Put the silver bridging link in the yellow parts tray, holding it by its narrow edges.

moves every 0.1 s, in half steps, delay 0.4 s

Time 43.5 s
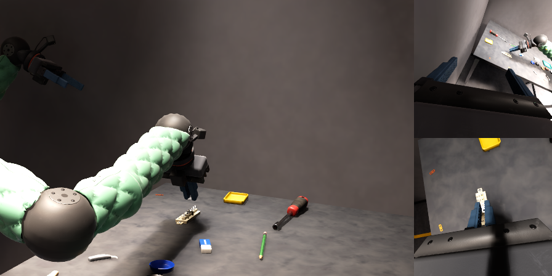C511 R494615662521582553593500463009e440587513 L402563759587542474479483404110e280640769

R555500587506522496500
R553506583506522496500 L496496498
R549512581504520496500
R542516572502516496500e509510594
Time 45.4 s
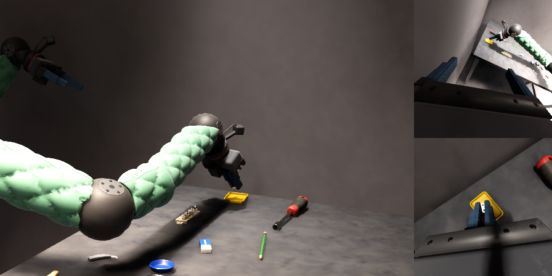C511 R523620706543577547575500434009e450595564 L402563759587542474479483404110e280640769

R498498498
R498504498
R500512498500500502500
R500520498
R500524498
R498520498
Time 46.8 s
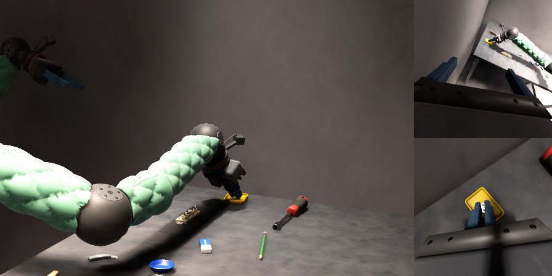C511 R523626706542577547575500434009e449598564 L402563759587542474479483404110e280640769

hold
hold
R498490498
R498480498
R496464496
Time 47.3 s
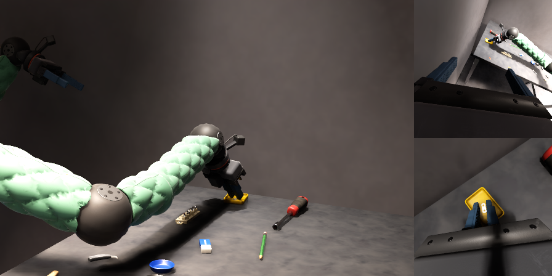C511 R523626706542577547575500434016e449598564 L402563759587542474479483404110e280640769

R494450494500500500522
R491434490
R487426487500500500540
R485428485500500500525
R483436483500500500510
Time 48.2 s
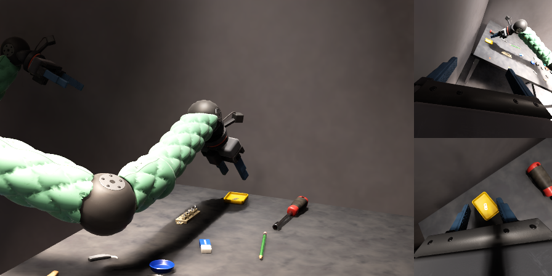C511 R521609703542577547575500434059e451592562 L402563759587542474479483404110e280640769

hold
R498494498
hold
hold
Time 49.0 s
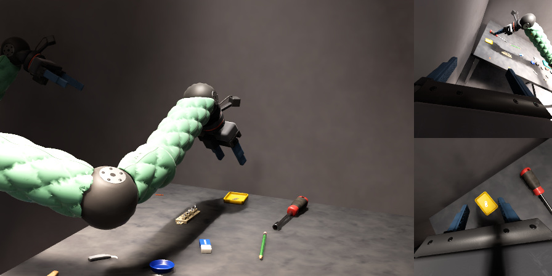C511 R519600700542577547575500433065e452588559 L402563759587542474479483404110e280640769

hold
hold
hold
hold
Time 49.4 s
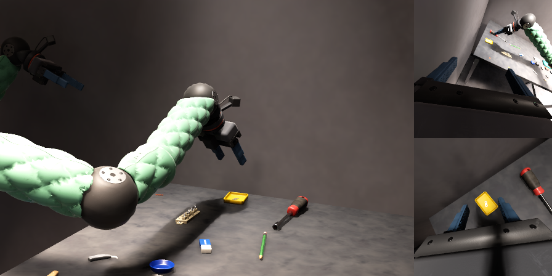C511 R519600700542577547575500433065e452588559 L402563759587542474479483404110e280640769

hold
hold
hold
hold
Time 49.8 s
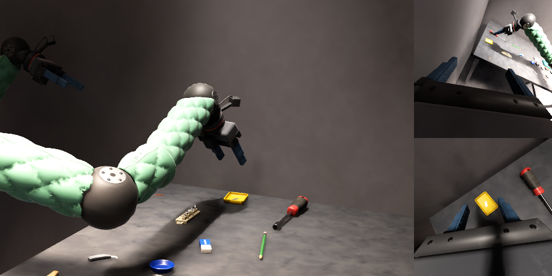C511 R519600700542577547575500434065e452588559 L402563759587542474479483404110e280640769

done
